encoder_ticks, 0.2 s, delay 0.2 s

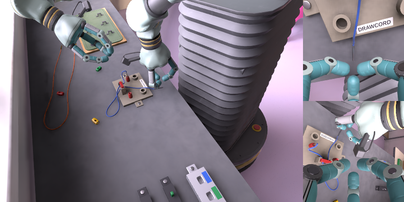R joints 65 41 -56 77 -103 122 112, 479 -178 161, -39 68 -62, 55 71 44, 14, tips 0 -14 147, 13 7 147, -13 7 147. L joints 104 -9 -127 98 -89 63 -21, 371 -68 33, -9 8 -99, -14 -99 -6, 13, tips 0 14 132, 13 -7 133, -12 -7 132. Torso joints 302. Base. Camera 753 303 527, -44 -50 -74, -68 73 -8
2784,2518,1416,2924,882,3441,3318,14,0,-14,147,13,7,147,-13,7,147,3229,1943,601,3160,1040,2763,1807,13,0,14,132,13,-7,133,-12,-7,132,302,0,0,2048

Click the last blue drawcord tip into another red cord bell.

2784,2518,1416,2924,882,3441,3318,14,0,-15,147,13,7,147,-13,7,147,3185,1945,598,3148,993,2769,1826,13,0,14,132,12,-8,133,-12,-7,132,301,0,0,2048
